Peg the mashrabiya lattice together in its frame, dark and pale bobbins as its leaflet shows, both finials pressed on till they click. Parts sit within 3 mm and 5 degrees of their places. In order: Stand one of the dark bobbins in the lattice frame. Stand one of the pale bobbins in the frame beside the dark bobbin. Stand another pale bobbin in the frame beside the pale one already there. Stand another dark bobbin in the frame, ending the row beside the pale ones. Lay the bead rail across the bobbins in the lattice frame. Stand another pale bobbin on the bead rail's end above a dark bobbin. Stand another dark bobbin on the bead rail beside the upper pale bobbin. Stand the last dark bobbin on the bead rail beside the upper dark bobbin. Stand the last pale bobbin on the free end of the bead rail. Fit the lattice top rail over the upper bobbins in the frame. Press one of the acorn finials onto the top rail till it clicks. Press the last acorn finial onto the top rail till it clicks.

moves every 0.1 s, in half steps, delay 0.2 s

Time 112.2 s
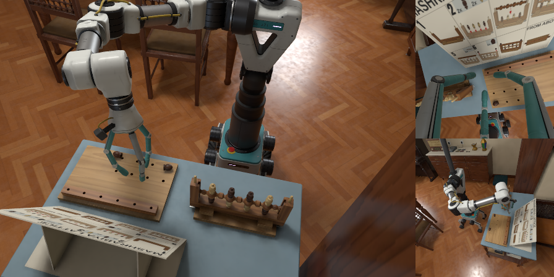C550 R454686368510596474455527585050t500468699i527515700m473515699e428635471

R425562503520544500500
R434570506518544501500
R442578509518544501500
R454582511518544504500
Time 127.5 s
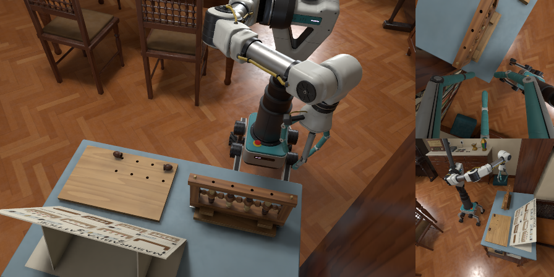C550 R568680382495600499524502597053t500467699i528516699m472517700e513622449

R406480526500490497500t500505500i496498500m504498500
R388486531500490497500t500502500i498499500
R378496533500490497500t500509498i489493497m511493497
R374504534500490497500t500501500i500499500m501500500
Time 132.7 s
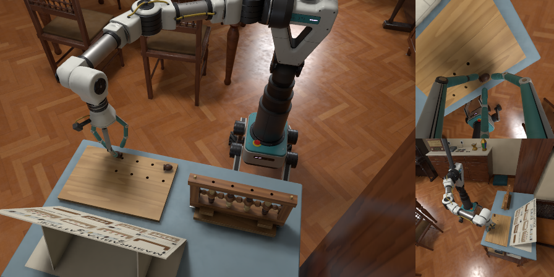C550 R427725416507600498480504598036t500476699i521512699m479512700e453650503

R504516501
hold
R503500503
hold
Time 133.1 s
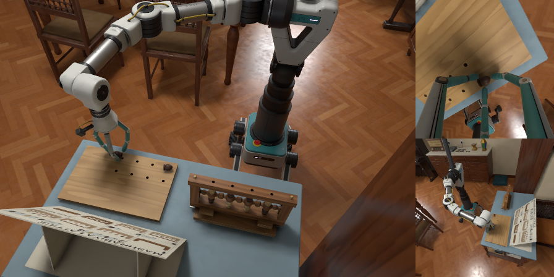C550 R428731417507600498480504598036t500476699i521512699m479512700e453652504

Rt500502500i498498500m503498500
Rt500505500i496497500m505497500
Rm505497500
Rt500505500i496498500m505497500
Rt500505500i496498500m505497500
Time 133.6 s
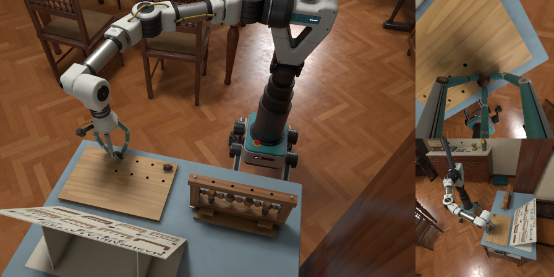C550 R428731417507600497480504598031t500478699i519511699m481511700e453652504

Rt500501500i499499500m502499499
Rt500504498i494496498m507496497
Rt500508497i489494496m511493495
hold
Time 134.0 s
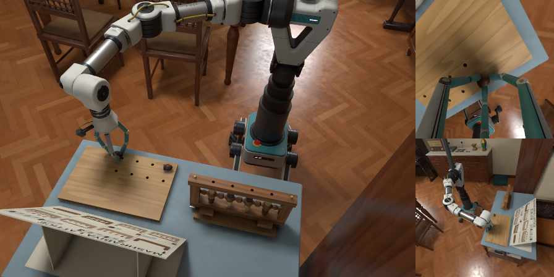C550 R428731417507600497480504598025t500482700i517510700m484509700e453652504

hold
R503494503t500505499i495497498m505495498
R503488503
R504476501500498500500
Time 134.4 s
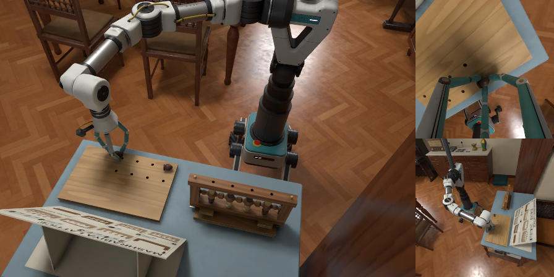C550 R428731417507600497480504598022t500482699i515509699m486509699e453652504

R506464500497496500500
R508450500493488499500
R511442500486482498500
R517440497480472498500
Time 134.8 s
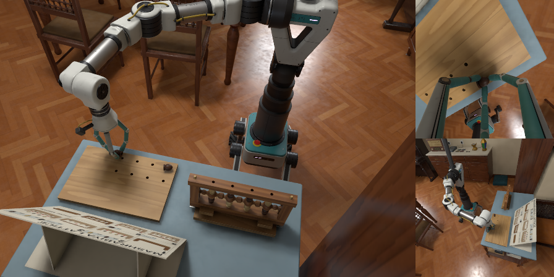C550 R428728417507600497479504598022t500482699i515509699m485508699e453651504

R524442492474466498500
R529446489472462498500
R534448488472462498500
R538452486470462499500t500507498i494495498m506495498
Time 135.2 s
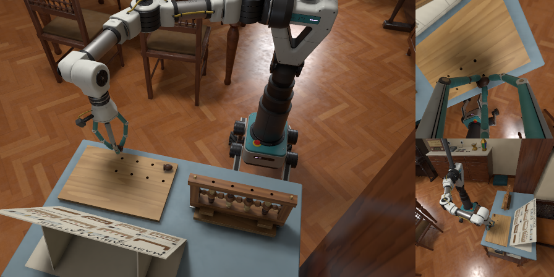C550 R430720415509599489466514593022t500482699i515509699m485508699e451649509

R541454483469462501500i493495498m507494498
R543458483468462502500i494496498m506494498
R543458481466462504500i493495498m507494498
R545460482468462505500t500508497i492495497m509493497
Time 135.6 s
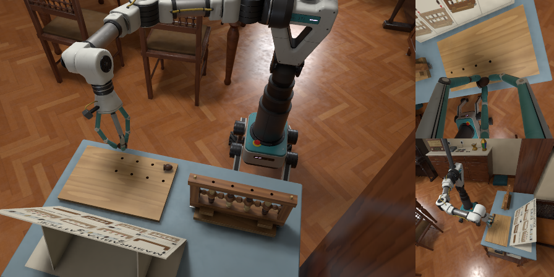C550 R437711411514595473445530578022t500482699i515508699m485508699e449650518

R546460480466462507500
R546464480468464508500i493494497
R546464480466464509500
R548466479465464511500
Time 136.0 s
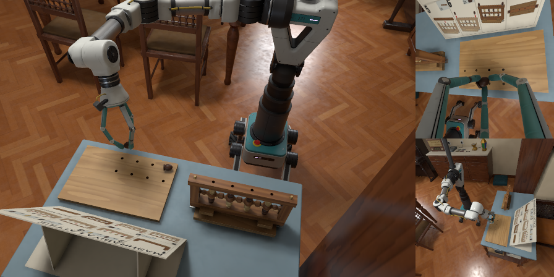C550 R444705407518590459429541557022t500482699i515508699m485508699e448650524

R548466479464466512500t500507498i494495498m507494497
R548468479464468512500t500506499i495496498m506494498
R546468478464468515500t500507498i494496498m507494497
R549470478464468515500i495496498m506494497
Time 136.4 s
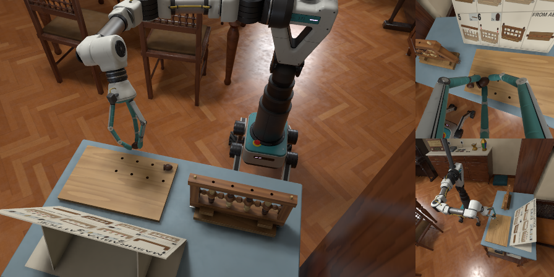C550 R450700403522583448418544537022t500482699i515508699m486508699e448651528

R550472476464470518500t500506498i496497498m505495498
R550472476464472518500
R550472476462472519500
R550472476462474519500i496497499
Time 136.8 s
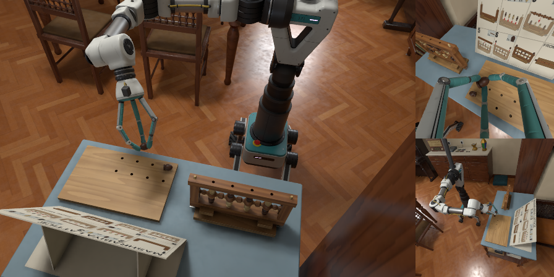C550 R458695398525573437410542512022t500482699i515508699m485508699e447652533

R550474476462474522500
R552476475462476522500
R552478475461476524500
R552478475461478524500
